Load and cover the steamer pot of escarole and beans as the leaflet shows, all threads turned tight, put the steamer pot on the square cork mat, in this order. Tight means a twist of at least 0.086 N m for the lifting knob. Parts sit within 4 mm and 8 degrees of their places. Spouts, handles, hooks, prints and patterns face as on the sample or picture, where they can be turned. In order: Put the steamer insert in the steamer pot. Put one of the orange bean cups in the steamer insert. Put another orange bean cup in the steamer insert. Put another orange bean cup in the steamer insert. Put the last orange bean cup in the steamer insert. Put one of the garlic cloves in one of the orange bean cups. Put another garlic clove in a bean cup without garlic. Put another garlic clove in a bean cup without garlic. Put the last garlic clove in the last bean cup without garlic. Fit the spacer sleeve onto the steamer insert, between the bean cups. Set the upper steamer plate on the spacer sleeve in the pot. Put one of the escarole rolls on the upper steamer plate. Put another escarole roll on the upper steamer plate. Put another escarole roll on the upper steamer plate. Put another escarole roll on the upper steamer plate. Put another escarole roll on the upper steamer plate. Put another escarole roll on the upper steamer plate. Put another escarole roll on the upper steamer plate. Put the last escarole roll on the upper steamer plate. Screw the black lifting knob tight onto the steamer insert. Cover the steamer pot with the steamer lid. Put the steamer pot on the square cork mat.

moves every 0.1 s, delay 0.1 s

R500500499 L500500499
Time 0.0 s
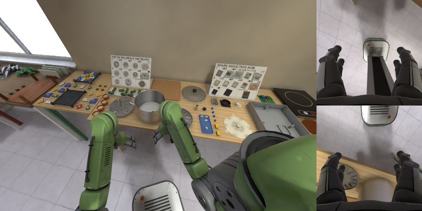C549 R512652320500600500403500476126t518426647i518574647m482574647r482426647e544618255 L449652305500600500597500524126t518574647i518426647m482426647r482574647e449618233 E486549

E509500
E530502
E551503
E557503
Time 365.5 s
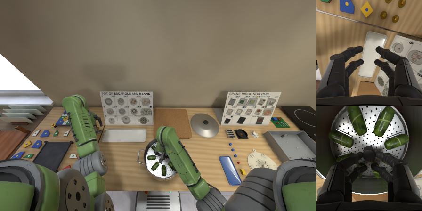C550 R509677302500600500404500529027t518479647i518523647m482515645r482487645e551637241 L398662336500600500480500598029t519522646i518477646m482478646r482522646e435621271 E500549

R500500499t500510497i499486496m500495499r500505499
Rt500520492i499472488m500480491r500520491
Rt500530485i499459477m500466481r500533480
Rt500534481i499454472m500467478r500532478
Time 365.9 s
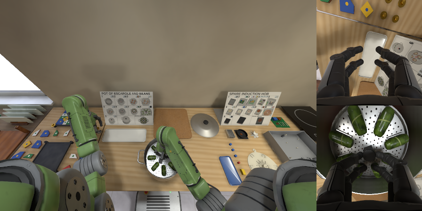C550 R509677301500600500404500529025t518480647i518521647m482507642r482495642e551637241 L399662336500600500480500598029t519522646i518477646m482478646r482522646e435621271 E500549

Rt500534481i499453471m500472481r500528481
R500499499i499454471m500473482r500527482
R500500499i499454471
R500502499i499454471
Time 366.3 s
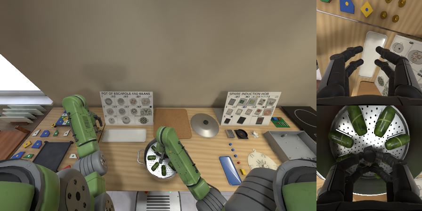C550 R509678301500600500404500529023t518482646i518521646m482506641r482496641e551637241 L398662336500600500480500598029t519522646i518477646m482478646r482522646e434621271 E500549

R500503499
Ri499454472
Rt501533482i499454472
Ri499454472
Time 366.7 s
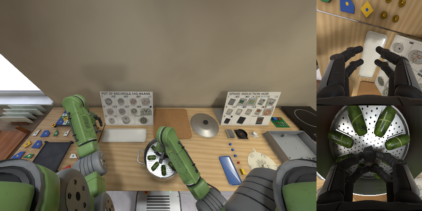C550 R509678302500600500404500529023t519482646i518521646m482506641r482496641e550637241 L398662336500600500480500598029t519522646i518477646m482478646r482522646e434621272 E500549

Ri499454472
Ri499454472
R501502498500503500500i499454472
R501502498500507500500i499454472
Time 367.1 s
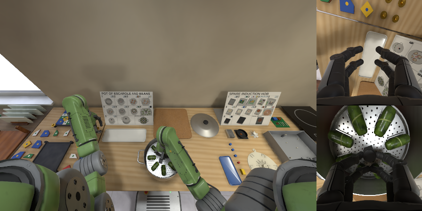C550 R509678302500600499405500531023t519482646i518521646m482506641r482496641e550637241 L398662336500600500480500598029t519522646i518477646m482478646r482522646e434621272 E500549

R502502498501512500500
R502502497501517500500
R503502497500521500500
R503503497500524500500
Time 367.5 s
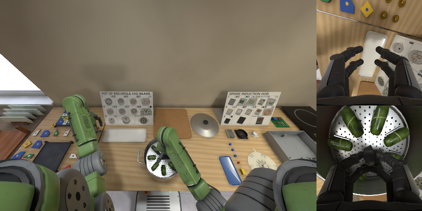C550 R510678301500600500414500551023t519482646i518521646m482506641r482496641e551639240 L398662336500600500480500598029t519522646i518477646m482478646r482522646e434621272 E500549

R503502496500524499500
R503502496500524499500
R502502496500524500500
R503502496500525500500
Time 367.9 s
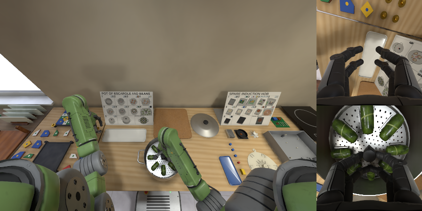C550 R511678300500600500441500581023t519482646i518521646m482506641r482496641e551640240 L398662336500600500480500598029t519522646i518477646m482478646r482522646e434621272 E500549

R502502496500525500500
R502502496500524499500
R502502496500524499500
R502502496500524499500
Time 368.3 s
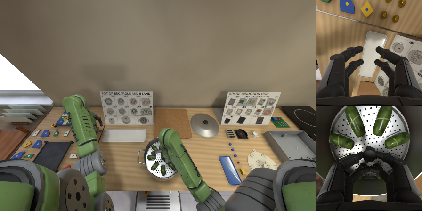C550 R512678299500600499469500595023t519482646i518521646m482506641r482496641e552642239 L398662336500600500480500598029t519522646i518477646m482478646r482522646e434621272 E500549

R501502496500523500500
R501503496500520500500
R501502497500515499500
R501502498500510499500
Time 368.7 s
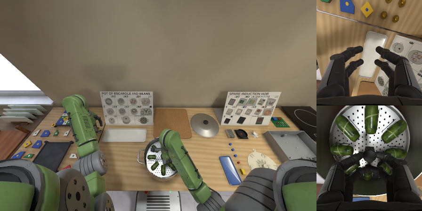C550 R512678298499600500496500600023t519482646i518521646m482506641r482496641e552643238 L398662336500600500480500598029t519522646i518477646m482478646r482522646e434621272 E500549

R501503499500506499500
Re503490495
Re503490495
Re503490495
hold
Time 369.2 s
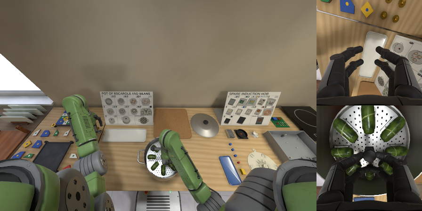C550 R512678298499600500500500600023t519482646i518521646m482506641r482496641e552643238 L399662336500600500480500598029t519522646i518477646m482478646r482522646e434621272 E500549

hold
R501503500500499499500
R501502500500498499500
R501501500
R501500500500500500500
R501499500e501495498
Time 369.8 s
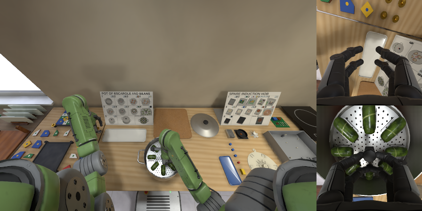C550 R512678297499600499498501600023t519482646i518521646m482506641r482496641e552643238 L399662336500600500480500598029t519522646i518477646m482478646r482522646e435621272 E500549

R501498500t500526488i499463481m500479487r500521487
R501498500501500499500t500509497i500486496m500492497r500508497
Rt500499500i500500501m500500501r500500501
Ri500501500m500501500r500499500
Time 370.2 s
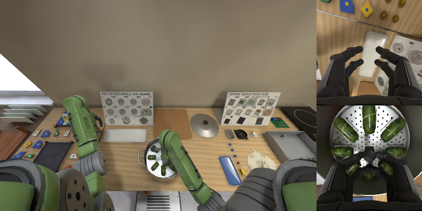C550 R512679298500600500497500600025t519480647i518521647m482506642r482495641e553643238 L399663336500600500480500598029t519522646i518477646m482478646r482522646e435622272 E500549

Rt500499499i500502499m500501499r500499499
Rt500499499i500502499m500502499r500498499
Rt500496499i500505499m500508501r500492501
Rt500493500i500507500m500515504r500484504
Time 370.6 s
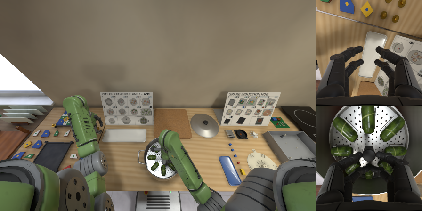C550 R512678298500600500497500600033t519476646i518525646m482512642r482490642e553643238 L399663336500600500480500598029t519522646i518477646m482478646r482522646e435622271 E500549

Rt500493500i500505500m500515504r500483504
Rt500497500i500502500m500512503r500486503
R501499498m500507502r500492502
R501495498t500501500i500499500m500505501r500495501
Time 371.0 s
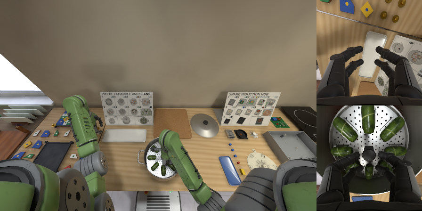C550 R512678297500600500497500600042t519471646i518529646m482526646r482474646e553642238 L399663336500600500480500598029t519522646i518477646m482478646r482522646e435622271 E500549

R500489499
R500482499
R501476499
R501479499
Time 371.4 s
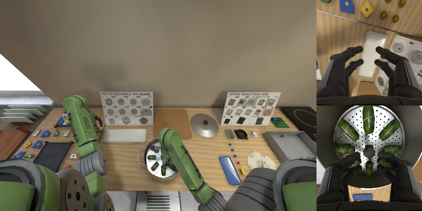C550 R512671297500600500497500600040t519472646i518528646m482528646r482473646e553636238 L399663336500600500480500598029t519522646i518477646m482478646r482522646e435622271 E500549

R501485499
R501493499
hold
R500500499
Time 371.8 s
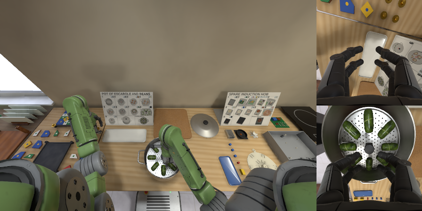C550 R512667298500600500497500600040t519472646i518528646m482528646r482473646e553633238 L399663336500600500480500598029t519522646i518477646m482478646r482522646e435622271 E500549

hold
R501499499500499500500t500497500i500504500m500504500r500496500
R501499499500492500500t500495500i500505500m500505500r500494500e501493498
R499498499500484501500
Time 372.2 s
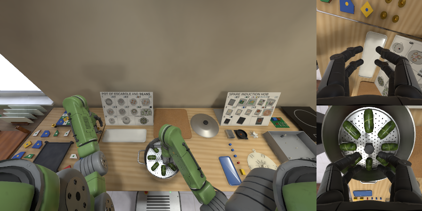C550 R512667297500600500492500600045t519469646i518530646m482530646r482470646e553631238 L399663336500600500480500598029t519522646i518477646m482478646r482522646e435622271 E500549

R498496498500472501500
R497495499500461500500
R497495499500457500500e501485500
R497494499500456500500e501487499
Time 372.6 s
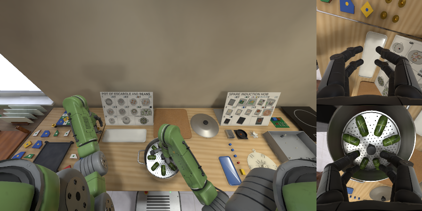C550 R511665297500600500443500582050t519467646i518533646m482532646r482467646e553626238 L399663336500600500480500598029t519522646i518477646m482478646r482522646e435622271 E500549

R497494499500456500500
R497494499500455501500
R497494498500455501500e499498502
R497494498501456500500e498502503
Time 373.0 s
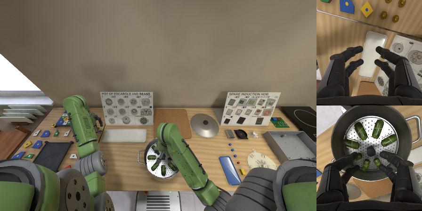C550 R509662297500600500402500521050t519467646i518533646m482533646r482467646e553622238 L399662336500600500480500598029t519522646i518477646m482478646r482522646e435621271 E500549

R497494499501456500500e498500503
R497494500500457500500e498498503
R498496499500467500500
R499497499500478500500
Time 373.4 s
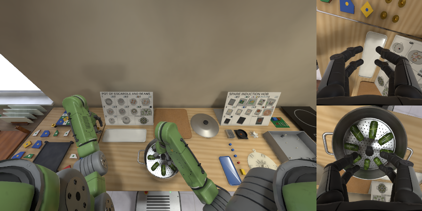C550 R508660297500600500405500469050t519467646i518533646m482533646r482467646e552622239 L399662336500600500480500598029t519522646i518477646m482478646r482522646e435621271 E500549

R500498499500489500500
hold
R501500498
hold
R501500498500500500500t500502500i500498500m500498500r500502500
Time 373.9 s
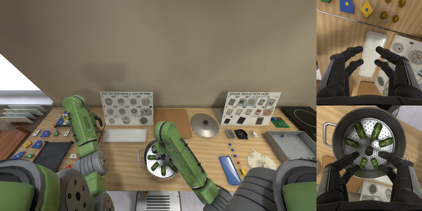C550 R508660297500600500408500460050t519467646i518533646m482532646r482467646e552621239 L399662336500600500480500598029t519522646i518477646m482478646r482522646e435621271 E500549

R504502496500497500500t500508500i500492500m500492500r500508500
R507505493499495500500t500502500i500499500m500499500r500501500
R510508490499492499500t500504499i500493499m500493499r500507499
R513511488499491499500t500501500i500499500m500498500r500501500
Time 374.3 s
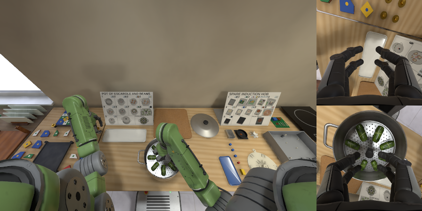C550 R511663294501600499412500452040t519471646i518528646m482527646r482472646e554622236 L399662336500600500480500598029t519522646i518477646m482478646r482522646e435621271 E500549

R514511487499490499500t500504500i500496500m500496500r500504500
R514511487499490499500i500496501m500496501r500503501
R513511487499490499500t500504501r500504501
R513512487498489499500t500500501i500499500m500499500r500500501e508505489
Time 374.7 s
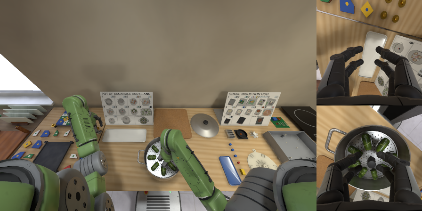C550 R516667290502600497420500441033t519475646i518524647m482524647r482475647e558623231 L399662336500600500480500598029t519522646i518477646m482478646r482522646e435621272 E500549

R513512487498489498500t500504499i500494498m500494498r500506498e507508489 Le500500500
R512511487499491499500t500502500i500499500m500499500r500502500
R509515490499493499500t500504499i500495499m500495499r500506499
R506520494499496499500t500504499i500495499m500495499r500505499
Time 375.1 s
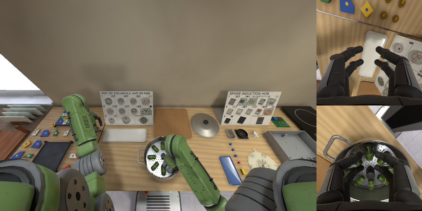C550 R521673285505600495429500429026t519478646i518520646m482520646r482479646e561624226 L399661336500600500480500598029t519522646i518477646m482478646r482522646e434620272 E500549

R503519497t500499500i500501500m500502500r500499500
R501516499500499500500t500498501i500503501r500497501
R501513499
R500509499m500502501
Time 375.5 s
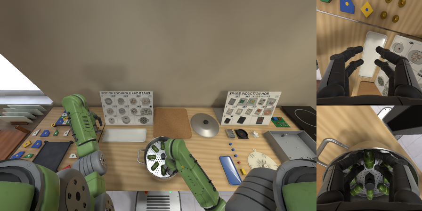C550 R521679284505600495430500428028t519477647i518522646m482522646r482478647e562628225 L399661336500600500480500598029t519522646i518477646m482478646r482522646e435620271 E500549

R500504499
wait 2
Rt500503500i500497500m500497500r500503500
Rt500506500i500495500m500495500r500505500
Rt500503500i500498500m500498500r500502500
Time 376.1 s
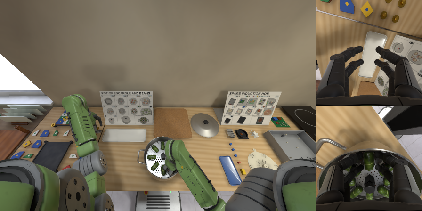C550 R521680284505600495430500428024t519480647i518520647m482521647r482480647e562628225 L399661336500600500480500598029t519522646i518477646m482478646r482522646e435620272 E500549

Rt500504498i500494498m500494498r500506498
Rt500504498i500494498m500493498r500508498
R501499499t500505499i500493498m500492498
R500498499t500503499i500496499m500494498r500506498
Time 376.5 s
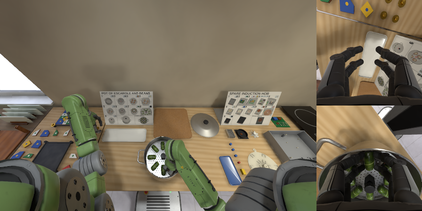C550 R521680284505600495430500428016t519484646i518516645m482518646r482482647e562628225 L399661336500600500480500598029t519522646i518477646m482478646r482522646e435620272 E500549

R500499498r500506498
R500501498t500501500i500498500m500496499r500505499
Ri500499500m500499500r500501500
Rt500499500i500501500m500501500r500499500
